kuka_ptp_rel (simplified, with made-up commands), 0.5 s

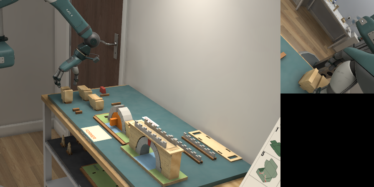R joints -78 54 86 78 166, 155 430 112, -15 0 -99, -1 -100 0, 61, tips 15 9 124, 21 85 125, 4 85 125. Torso joints 731. Base. Camera 1809 -203 732, -79 50 -35, 51 86 7

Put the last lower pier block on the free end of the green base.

PTP_REL {A1 -0.40, A2 5.19, A3 -2.02, A4 -3.07, A5 -0.07}
GRIP(61.1)
